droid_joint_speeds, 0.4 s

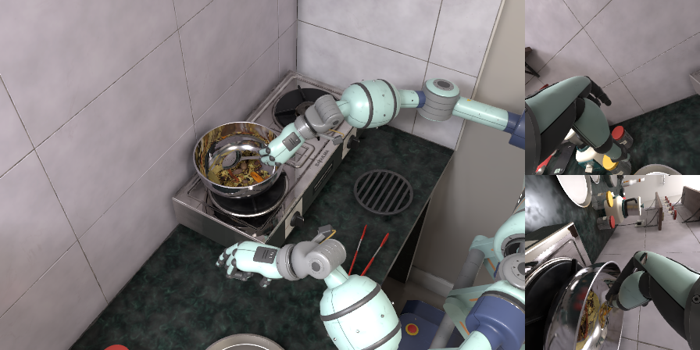R joints 94 -1 -79 55 76 -46 -45, 727 149 276, 71 -1 -71, 1 100 1, 0, tips 10 42 124, 17 48 125, 6 45 63, -10 43 56. L joints 85 82 -50 103 -115 74 -148, 544 520 386, 35 9 -93, -90 -24 -36, 57, tips 15 3 124, 15 -96 126, 6 -44 74, -10 -40 66. Torso joints 371. Camera 155 1006 1382, 37 -55 -75, -85 -53 -3

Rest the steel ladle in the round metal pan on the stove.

[0.01, -0.18, -0.05, -0.48, 0.55, -0.16, -0.34, 1.00, -0.001, -0.004, 0.000, -0.002, 0.007, 0.003, 0.000, 0.000, 0.000, 0.000, 0.000, 0.000, 0.01, -0.01, 0.01, -0.01, 0.00, 0.02, -0.01, 0.41, 0.000, 0.000, 0.000, 0.000, 0.000, 0.000, 0.000, 0.000, 0.000, 0.000, 0.000, 0.000, -0.005]
